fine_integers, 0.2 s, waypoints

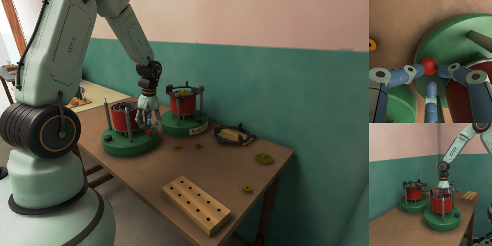R 390 45 112, 0 12 -99, -5 99 12, 23, tips 0 -19 143, 15 12 145, -18 11 146. Base. Camera -246 -485 506, 79 44 -43, 48 -88 -2
39033,4486,11162,-720,31321,1904,2347,0,-1873,14307,1468,1242,14539,-1797,1135,14590,0,0,0

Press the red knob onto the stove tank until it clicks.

39558,2386,13061,791,31344,1840,2627,0,-1973,14507,1867,1242,14639,-1997,1235,14690,2,-11,0
